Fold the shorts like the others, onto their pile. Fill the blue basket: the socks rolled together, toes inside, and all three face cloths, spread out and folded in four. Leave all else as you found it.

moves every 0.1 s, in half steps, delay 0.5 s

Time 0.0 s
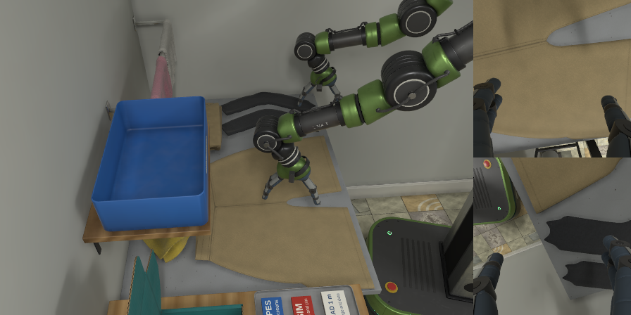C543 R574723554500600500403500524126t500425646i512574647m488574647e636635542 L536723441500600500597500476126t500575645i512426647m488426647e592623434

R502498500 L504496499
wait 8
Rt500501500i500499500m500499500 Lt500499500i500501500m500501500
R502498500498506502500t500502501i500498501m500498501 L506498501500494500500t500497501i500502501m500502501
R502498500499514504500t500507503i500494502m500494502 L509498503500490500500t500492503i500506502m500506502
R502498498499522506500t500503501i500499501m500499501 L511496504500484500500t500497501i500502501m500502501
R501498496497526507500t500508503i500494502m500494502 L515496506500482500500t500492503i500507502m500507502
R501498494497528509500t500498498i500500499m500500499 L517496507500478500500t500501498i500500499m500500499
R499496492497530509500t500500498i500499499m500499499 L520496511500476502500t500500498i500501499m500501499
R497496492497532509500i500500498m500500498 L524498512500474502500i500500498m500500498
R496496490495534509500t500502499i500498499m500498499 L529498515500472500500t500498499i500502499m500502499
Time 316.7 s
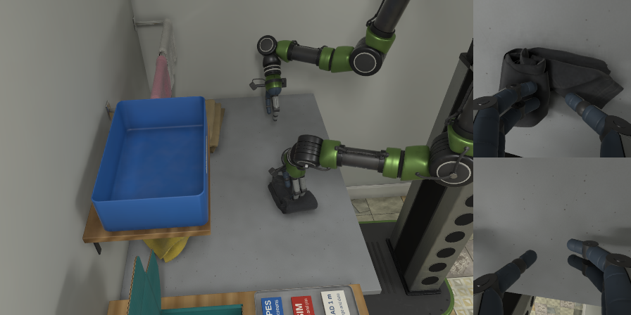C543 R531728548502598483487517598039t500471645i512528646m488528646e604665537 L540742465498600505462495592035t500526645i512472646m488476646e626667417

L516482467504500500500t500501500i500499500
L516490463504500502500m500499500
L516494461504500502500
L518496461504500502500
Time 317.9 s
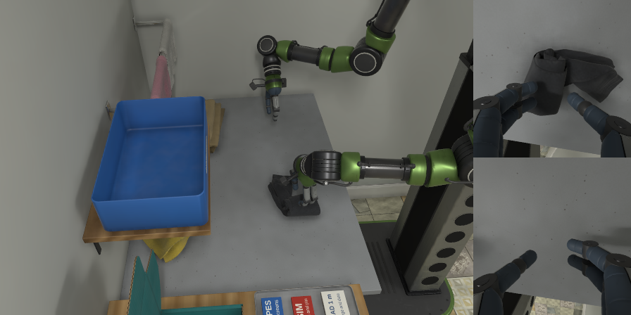C543 R531728548502598483487517598039t500471645i512528646m488528646e604665537 L545734452494599514463484591040t500529646i512472647m488472647e639666416

L500504494504510502500t500499500
L497512490506520502500i500501500m500501500
L495522482510530503500
L493530478512536503500t500499500
L493534478512538503500m500501500
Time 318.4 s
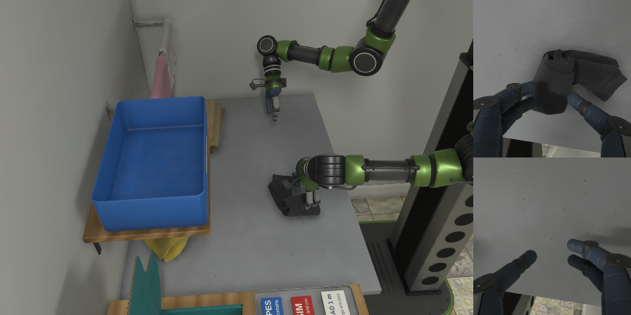C543 R530728548502598483487517598039t500471645i512528646m488528646e604665537 L546734450494599515463484591040t500529646i512472647m488472647e640666416

L493534482510534503500
L497532488506524502500
L500530494
L502530496
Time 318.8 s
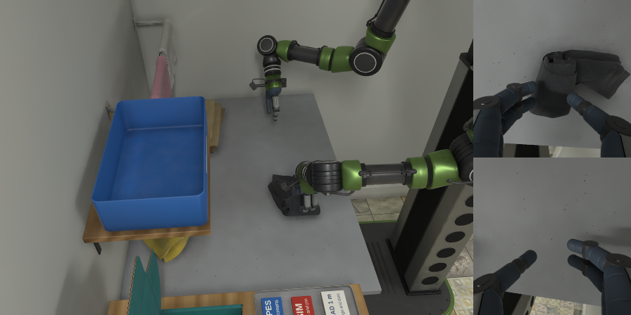C543 R531728548502598483487517598039t500471645i512528646m488528646e604665537 L545737448495598520475480595038t500528646i512473647m488473647e636666417

L502528498
L502524498
L500518500i500501500
L502512500504500500500t500496499i500504499m500503499
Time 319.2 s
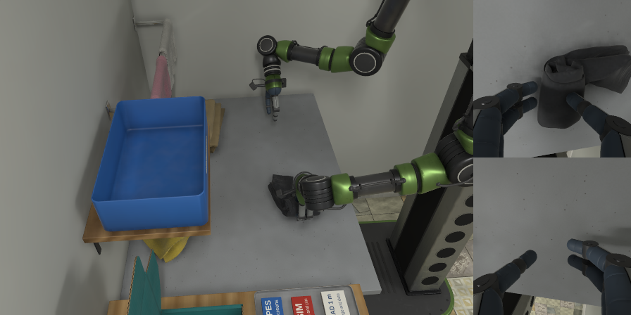C543 R530728548502598483487517598039t500471645i512528646m488528646e604665537 L544742446497597525491475596037t500528646i512473647m488473647e630667418

L502506502506500502500t500496500i500504500m500504500
L502504502508500502500t500497499i500502499m500502499
L502504504508500502500t500494499i500504499m500504499
L502502504508500500500t500500501i500501500m500500501
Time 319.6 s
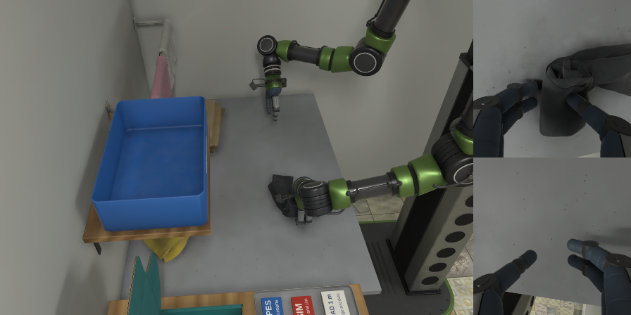C543 R531728548502598483487517598039t500471645i512528646m488528646e604665537 L544747446498597525491475596037t500528646i512473647m488473647e628667418

L502502504510500501500t500496500i500504500m500503500
L502502502510500501500t500491498i500507499m500507499
L502502502512500501500t500487496i500510497m500510497
L502502502512500501500t500488496i500509497m500509497
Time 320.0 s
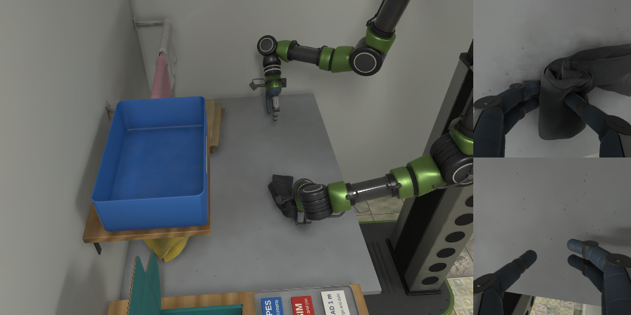C543 R531728548502598483487517598039t500471645i512528646m488528646e604665537 L544747447497596529491471595031t500525645i512477646m488477646e627667418

L502502502514500501500t500490497i500507498m500507498
L502502502516500501500i500506499m500505499
L502502502518500501500
L502504502520500501500t500493498i500505499m500505499
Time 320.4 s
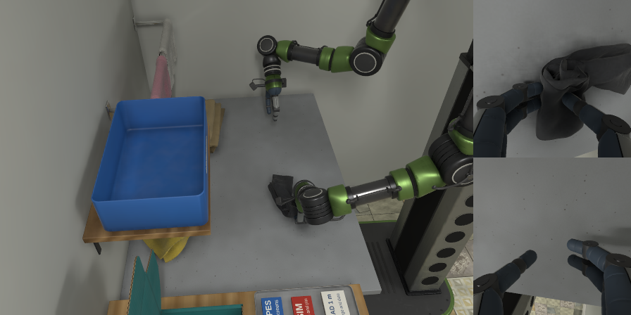C543 R531728548502598483487517598039t500471645i512528646m488528646e604665537 L544747447496594534492465593019t500519644i512483645m488482645e627667418

L502504502522500503500t500493498i500505499
L502504502526500503500
L502502502528500502500t500492498i500505499m500505499
hold
